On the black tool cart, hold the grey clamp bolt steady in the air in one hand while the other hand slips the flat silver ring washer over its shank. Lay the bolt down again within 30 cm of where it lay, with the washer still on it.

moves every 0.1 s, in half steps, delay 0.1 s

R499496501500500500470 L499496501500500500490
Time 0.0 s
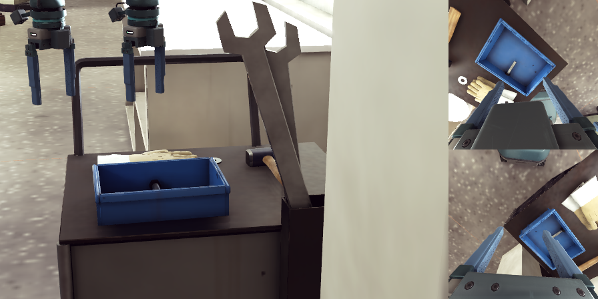C518 R415592621500600500558500582080e390529628 L460592627500600500442500419080e440529642

R503496503500494500500 L502496507500496500500
R507496507503486500500 L506496517500492500500
R520496514504468501500 L512496536501484499500
R533496520506450500500 L521496559503474497500
R543496527507434498500 L532496577501464496500
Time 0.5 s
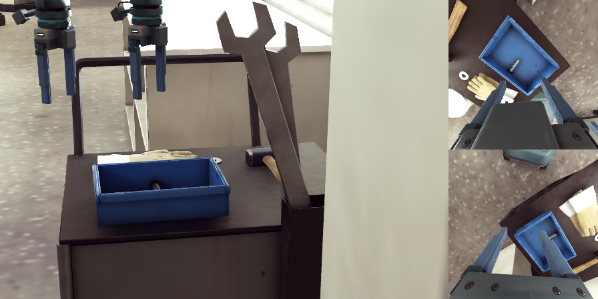C518 R419592623499600502543498590057e393529628 L462592633500600501449501414070e441529646

R546496530510426498500 L536496587501460496500
R550494531511422497500 L536496590501458496500
R552494530510420496500 L536496590501458496500
R550494531511420494500 L536496590501458496500
R550494531511420494500 L535496591501456496500
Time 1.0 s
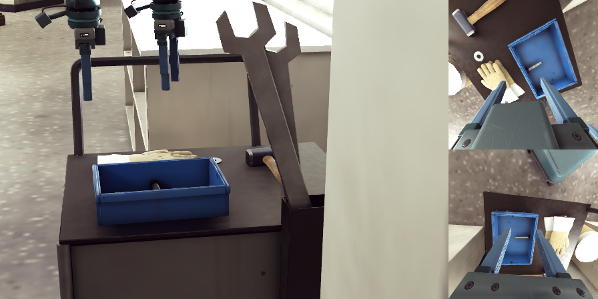C518 R432592631498599510474489596050e407529630 L472592656503600502485503401070e447529664

R550494531511422491500 L536496590501458496500
R550494531512422490500 L536494590503458494500
R550492531514422488500 L536494590503458494500
R552492530512420487500 L536494590500458494500
R550492531514422486500 L536494590500458494500
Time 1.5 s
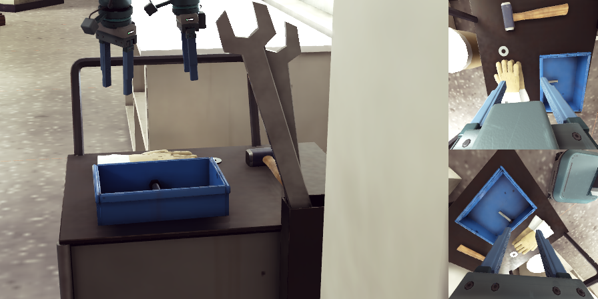C518 R446591640495598519416486552050e423529633 L482592680506600505525503403070e455529684

R550492531514422486500 L535494591500458494500
R547492529512426484500 L533494584500460494500
R543492527512432484500 L532494580500462494500
R533492520511446486500 L524494562500470494500
R522492512508464491500 L515494542501482496500
